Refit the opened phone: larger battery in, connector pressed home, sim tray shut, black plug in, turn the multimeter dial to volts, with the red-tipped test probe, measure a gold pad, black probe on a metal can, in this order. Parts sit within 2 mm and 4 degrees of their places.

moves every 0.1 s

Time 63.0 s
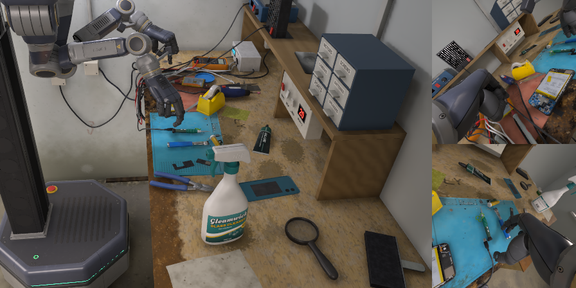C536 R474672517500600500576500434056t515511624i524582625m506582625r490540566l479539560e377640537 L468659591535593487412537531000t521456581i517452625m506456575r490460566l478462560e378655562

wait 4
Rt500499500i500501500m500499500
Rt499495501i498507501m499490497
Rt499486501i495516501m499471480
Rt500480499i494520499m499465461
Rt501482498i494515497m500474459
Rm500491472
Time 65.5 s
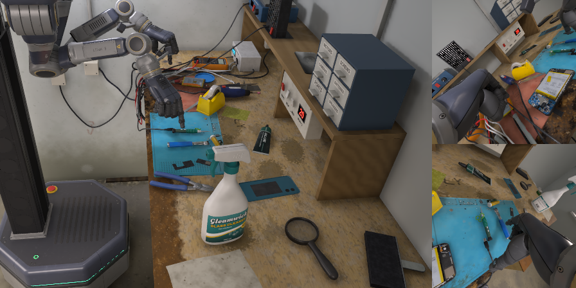C536 R474672517500600500576500434072t515488623i516605624m506543575r490540566l479539560e377640536 L468659591535593487413538531000t521456581i517452625m506456575r490460566l478462560e368659579

L499501495
L498505486500500499500e488497495
L498511475500500498500e480494488
L498515465500500497500
L498518459499499497500
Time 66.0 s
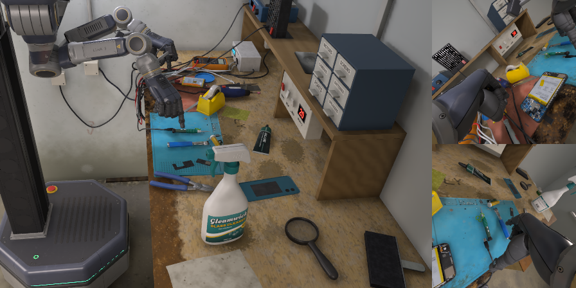C536 R474672517500600500576500434072t515488623i516605624m506543575r490540566l479539560e377640536 L468664581537592487413540531000t521456581i517452625m506456575r490460566l478462560e361657575

L499519457499499496500
L499519461499500495500
L499520469498501494500
L499522477497502492500
L499523484496503490500
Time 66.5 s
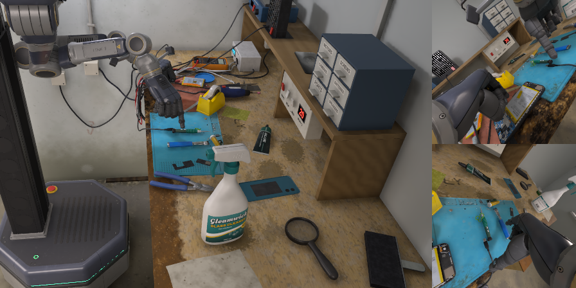C536 R474672516500600500576500434072t515488623i516605624m506543575r490540566l479539560e377640536 L469674564545588484417548530000t521456581i517452625m506456575r490460566l478462560e349652571

L499521490496502491500e491499512
L500516495498501495500
L499512498499500498500
L499509499
L499507499
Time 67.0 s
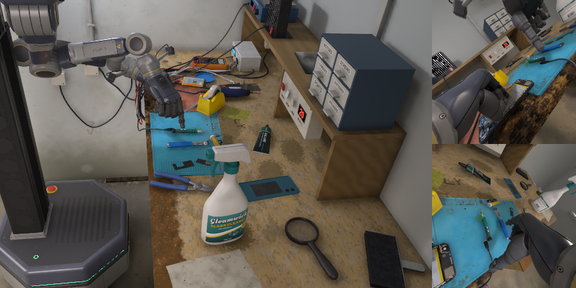C536 R474672516500600500576500434072t515488623i516605624m506543575r490540566l479539560e377640536 L469683560554582479424557529000t521456581i517452625m506456575r490460566l478462560e346652575

L499506500
hold
L500506499
Li500503499
hold
Li501504499
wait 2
Li500504499
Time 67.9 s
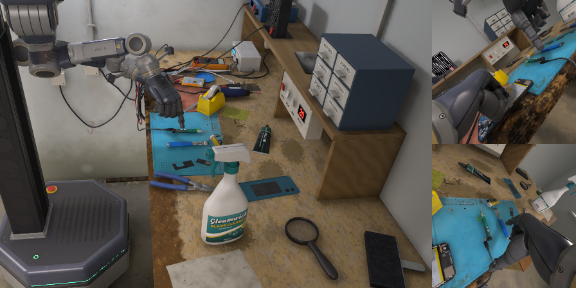C536 R473672516500600500576500434072t515488623i516605624m506543575r490540566l479539560e377640536 L469683560554581479424558529000t521456581i517451625m506456575r490460566l478462560e346652576

hold
Li500504498
Li501505498
hold
Li501507498
Li501508497
Li501506498
